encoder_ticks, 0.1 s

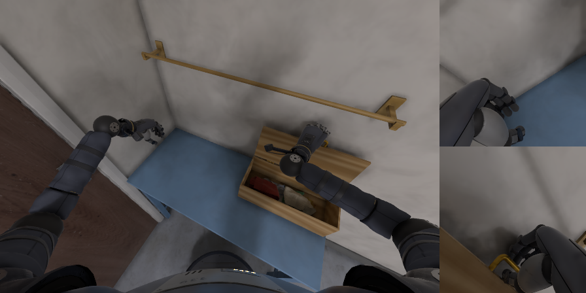R joints 25 45 -53 107 -40 -91 81, 565 -369 337, 47 -62 -63, 59 -31 75, 14, tips 15 33 124, 21 62 125, 4 62 125, -12 62 122, -28 63 110. L joints 26 39 -21 89 59 -58 -13, 603 273 278, 8 -14 -99, -88 45 -14, 24, tips 15 -27 124, 21 -66 125, 4 -66 126, -13 -66 122, -28 -69 109. Torso joints 892. Base. Head 0 52. Camera 125 0 836, 61 0 -79, 0 -100 0
2336,2562,1446,3264,1590,1015,2965,14,15,33,124,21,62,125,4,62,125,-12,62,122,-28,63,110,2348,2493,1813,3056,2716,1383,1896,24,15,-27,124,21,-66,125,4,-66,126,-13,-66,122,-28,-69,109,892,0,0,2048,2048,2641

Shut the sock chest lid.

2336,2562,1445,3263,1589,1016,2966,8,15,36,124,21,58,125,4,57,125,-12,56,122,-28,58,110,2348,2493,1813,3056,2717,1383,1896,24,15,-26,125,21,-67,126,4,-67,126,-13,-66,122,-28,-69,110,892,0,0,2048,2048,2640
